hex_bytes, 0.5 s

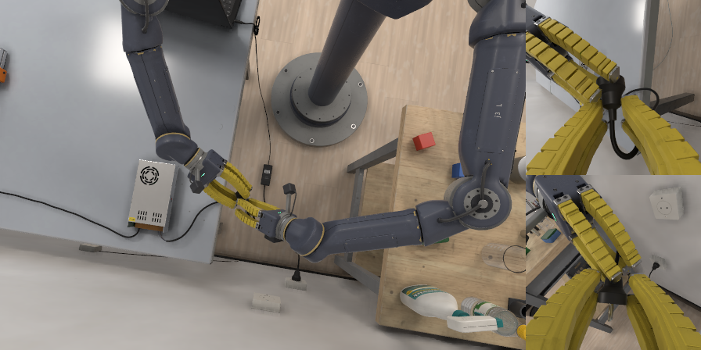R -63 952 39, 71 40 -58, -69 56 -46, 33. L -57 957 14, -71 62 34, 67 74 4, 17. Camera 1122, 0 99 11, 100 0 0

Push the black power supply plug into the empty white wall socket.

8057FD7FE800800800934800800800800800800FFF
